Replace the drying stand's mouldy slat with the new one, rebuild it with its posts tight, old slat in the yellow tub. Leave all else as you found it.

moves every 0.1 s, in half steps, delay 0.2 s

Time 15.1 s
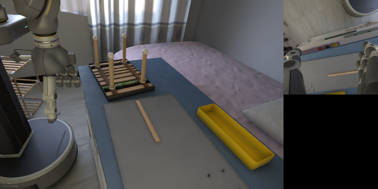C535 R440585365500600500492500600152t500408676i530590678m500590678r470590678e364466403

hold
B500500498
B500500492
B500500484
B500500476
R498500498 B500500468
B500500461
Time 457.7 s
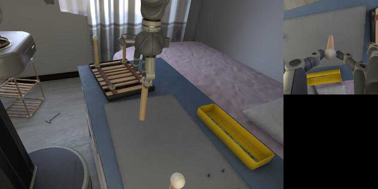C535 R510577389500600498488502599027t500472675i530601674m500522678r470596676e430450396

R501492620500446500500
R501492618500448500500
R503490618502448500500
R503490618502448500500
R501492618500448500500e513518542
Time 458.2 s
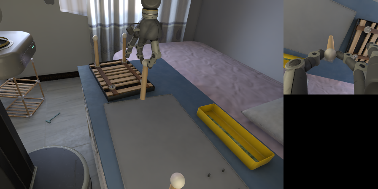C535 R511574426501600498437502577027t500472675i530601674m500522678r470595676e430451404

R501492620500446498500
R501490622502446498500
R501490616502448500500
R504494610500452500500
R502500592500460498500
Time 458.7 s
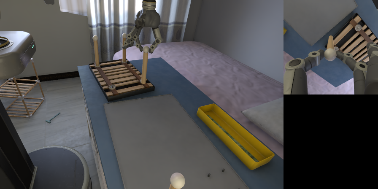C535 R511571459501600499407502536027t500472675i530601674m500522678r470595676e434457415

R500508570502468498500
R501528538502482500500
R502546514502494500500
R500544504
R498526502
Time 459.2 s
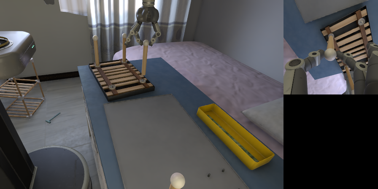C535 R512573481502600500400502502027t500472675i530601674m500522678r470595676e440465424

R498512498500500498500
hold
hold
R500498500
hold
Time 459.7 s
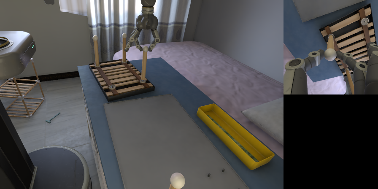C535 R511581482502600500400502501027t500472675i530601674m500522678r470595676e442468425

hold
R500500500
R498500500
R498502500
hold
R498502502
R498502502
R500504500
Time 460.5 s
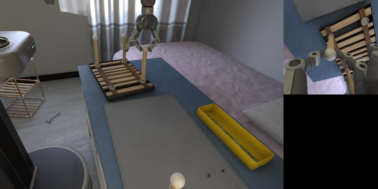C535 R511581482502600500400502502027t500472675i530601674m500522678r470595676e442468425

R500506498
R500506498
R500504500
hold
hold
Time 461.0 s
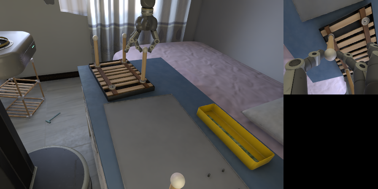C535 R511582482502600500400502501027t500472675i530601674m500522678r470595676e442468425

hold
R502502500500514500500
R504506500500536500500
R504506500500568500500
R502502500500594500500
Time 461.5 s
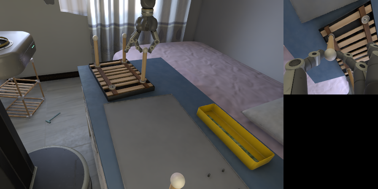C535 R511583482502600500400502506027t500472675i530601674m500522677r470595676e442469426

R502500500500606500500e483502534
R502500500500608500500
R500500500498608500500
R500500498498608500500
R500500500500608500500
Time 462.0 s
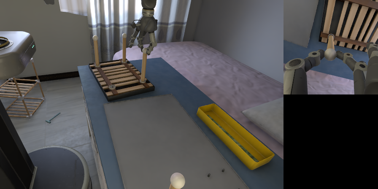C535 R512583482501600499439502579027t500473675i530601674m500523678r470595676e439469433

R500500500500608500500
R500500498500608500500
R500500498498608500500
R500500500498608500500e481508534
R500500500500608500500
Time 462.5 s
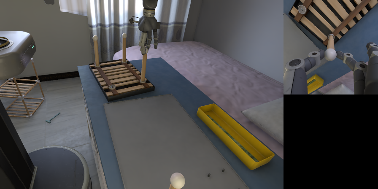C535 R512583482499600498547502588027t500473675i530601674m500523678r470595676e435471440

R498500500500608500500
R498500500500608500500
R498500500500608500500
R498500500500608500500
R500500500500608500500
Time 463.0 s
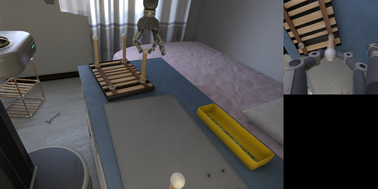C535 R512583482498600500599502514027t500473675i530601674m500523677r470595676e431473447

R500500500500608500500e479518534
R498500502500608500500
R498500502500608500500
R500500502500608500500
R500500502500608500500
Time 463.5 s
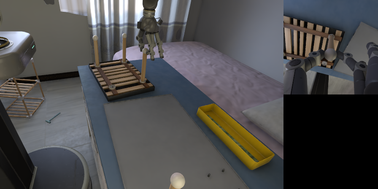C535 R512583482499600502554502416027t500473675i530601674m500523678r470595676e425476455

R500500502500608500500
R500500502500608500500
R500500502500608500500
R502500502500600500500e481536536
R502500502500562500500
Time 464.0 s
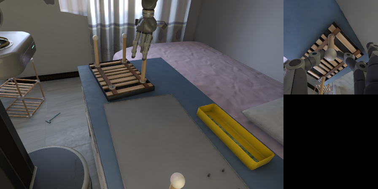C535 R512584482501600502454502411027t500473675i530601674m500523678r470595676e419482464

hold
R502500500500502500500
hold
Rt500510497i500499500m500484495
Rt500503499m500494499
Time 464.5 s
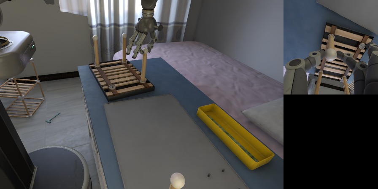C535 R512584482501600501424502435027t500473675i530601674m500523678r470595676e417487469

Rt500499500i500501500m500501500
Rt500498500m500502500
R500502500500492500500t500497500m500502500
R500500500500454500500t500495500i500499500m500503500
R500500498500412500500t500497500
R502500496500394500500t500499500
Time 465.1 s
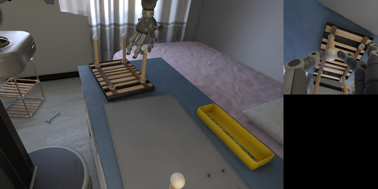C535 R512584482501600501429502430033t500471675i530601674m500527678r470595676e417487469

R500500498502392500500i500507496m500502500r500508496
R500498500502392500500t500499500i500515490r500517491
R500498500500392500500i500516490m500502500r500517490
R500500500500392500500i500514489r500516489
R500500500500392500500i500510492r500513490
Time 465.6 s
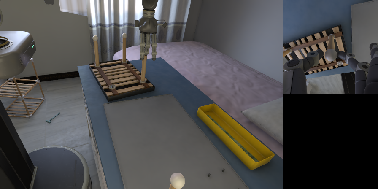C535 R512584482500600502521502402038t500468675i530610668m500530678r470607670e422479460

R500500500500392500500i500507494r500510492e519490474
R500500500500392502500r500506495
R500500500500392502500i500502498
R500498498500392500500
R500498498502392500500i500501499r500501499
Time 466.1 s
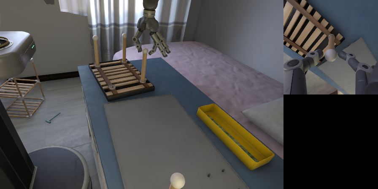C535 R512584482498600500595502470040t500468675i530623658m500531678r470623658e428475452

R498500500500392500500
R500500500500392500500
R500500500500392500500
R500500500500394500500e512496480
R498500500500394502500
